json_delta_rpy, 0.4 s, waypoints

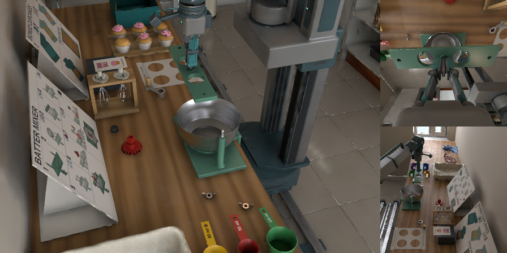R 512 463 311, 1 0 -100, 0 -100 0, 9. Base. Camera 784 1358 885, -22 -72 -65, -96 28 1

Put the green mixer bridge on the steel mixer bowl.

{"arm": {"position": {"x": -30.7, "y": 2.8, "z": -97.2}, "rotation": {"roll": 0.0, "pitch": 0.2, "yaw": -0.1}, "grip": 0.00}}
